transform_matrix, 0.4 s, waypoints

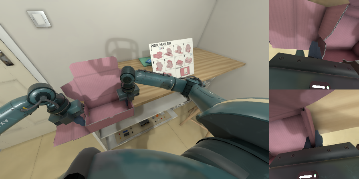R 433 -147 824, 9 0 -100, 0 -100 0, 9. L 402 99 836, -9 -24 -97, -1 -97 24, 0. Base. Head -25 42. Camera 105 -35 1242, 67 -31 -67, -42 -91 0
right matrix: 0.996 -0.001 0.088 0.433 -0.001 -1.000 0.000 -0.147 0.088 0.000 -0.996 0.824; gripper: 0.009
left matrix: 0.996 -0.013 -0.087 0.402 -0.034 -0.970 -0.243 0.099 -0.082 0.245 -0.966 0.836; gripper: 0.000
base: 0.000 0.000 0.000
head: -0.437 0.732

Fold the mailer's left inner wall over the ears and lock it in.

right matrix: 0.996 -0.003 0.087 0.433 -0.003 -1.000 -0.002 -0.147 0.087 0.002 -0.996 0.824; gripper: 0.000
left matrix: 0.996 -0.014 -0.088 0.401 -0.035 -0.970 -0.241 0.105 -0.082 0.243 -0.967 0.836
